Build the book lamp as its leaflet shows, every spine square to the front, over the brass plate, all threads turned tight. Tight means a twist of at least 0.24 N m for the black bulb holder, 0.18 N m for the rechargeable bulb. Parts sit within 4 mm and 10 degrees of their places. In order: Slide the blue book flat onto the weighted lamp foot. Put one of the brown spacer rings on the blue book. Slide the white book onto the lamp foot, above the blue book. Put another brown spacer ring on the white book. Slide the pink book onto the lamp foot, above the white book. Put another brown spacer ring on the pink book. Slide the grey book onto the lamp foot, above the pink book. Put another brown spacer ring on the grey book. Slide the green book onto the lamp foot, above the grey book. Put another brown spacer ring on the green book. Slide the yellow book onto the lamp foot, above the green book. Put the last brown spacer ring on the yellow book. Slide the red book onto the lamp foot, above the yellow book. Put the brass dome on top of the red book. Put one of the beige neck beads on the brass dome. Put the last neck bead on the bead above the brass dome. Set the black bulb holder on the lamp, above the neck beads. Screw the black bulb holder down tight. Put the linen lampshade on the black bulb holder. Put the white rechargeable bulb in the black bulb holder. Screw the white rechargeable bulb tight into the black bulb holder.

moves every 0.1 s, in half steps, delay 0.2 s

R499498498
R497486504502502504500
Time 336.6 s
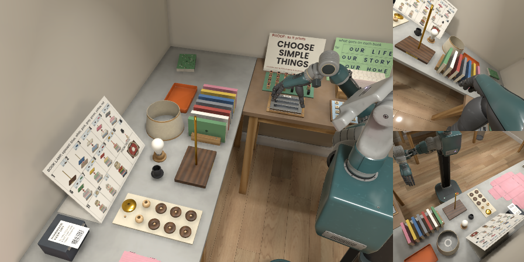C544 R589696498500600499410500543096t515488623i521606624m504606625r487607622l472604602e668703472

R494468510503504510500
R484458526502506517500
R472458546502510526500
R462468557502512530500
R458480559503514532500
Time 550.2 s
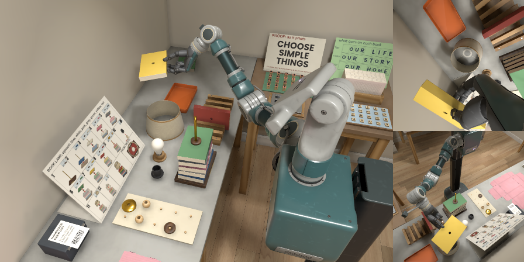C544 R465672532400506498506600500015t514533624i523562625m506562625r490543556l478542551e551689473

R503502496500502504500
hold
R501498497
R501498497
B500501500
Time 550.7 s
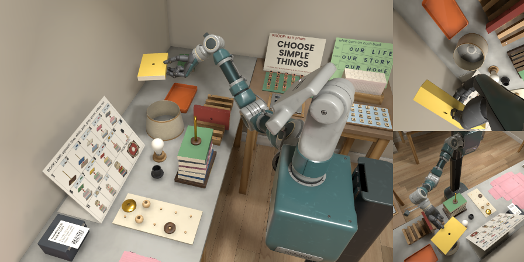C544 R465674532400500502500600500015t514533624i523562625m506562625r490543556l478542551e552692472

B498505498
B495514494
B492525489
B488536484
B485545480
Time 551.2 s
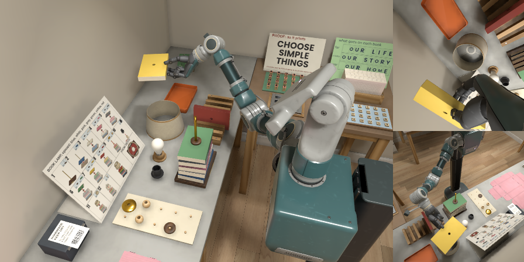C544 R466675531400501503501600500015t514533624i523562625m506562625r490543556l478542551e553692469

B483552477
B482558475
B481563473
B480566471
B479566470
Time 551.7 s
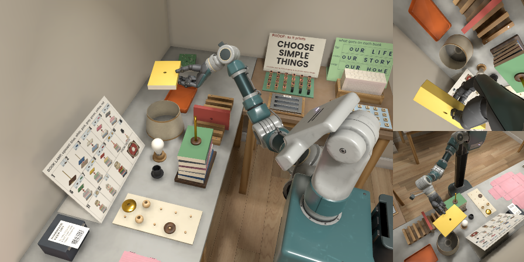C544 R481675510401500511500600500015t514533624i523562625m506562625r490543556l478542551e563692438

B479566471
B480563472
B481560474
B483554477
B485547480
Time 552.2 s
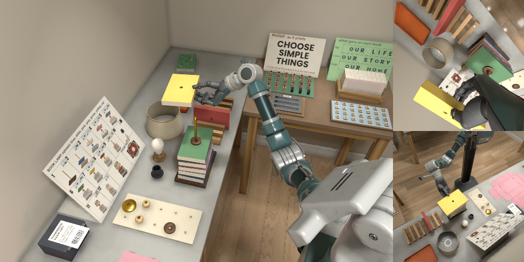C544 R498674482402500521500600500015t514533624i523562625m506562625r490543556l478542551e572692403

B488538483
B490528487
B494518492
B497508496
hold
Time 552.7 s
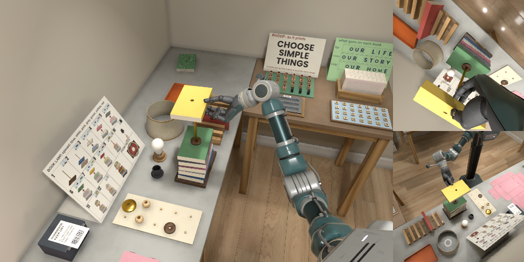C544 R506674465404501527500600500015t514533624i523562625m506562625r490543556l478542551e575692384

hold
hold
hold
hold
hold
